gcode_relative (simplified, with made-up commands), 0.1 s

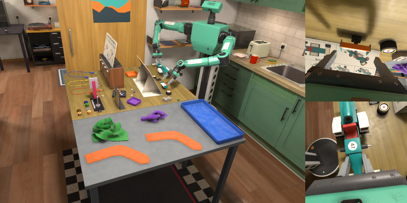R 432 -345 70, 21 50 -84, 92 -39 1, 33. L 718 14 79, 63 -28 -72, 41 91 1, 107. Base. Camera 2180 1169 954, -64 -57 -51, -69 72 6

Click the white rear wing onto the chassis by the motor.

T1 G91 G1 X0.0 Y0.0 Z0.0 A0.0 B0.0 C0.0 S0.8
T2 G91 G1 X2.5 Y-2.6 Z-6.4
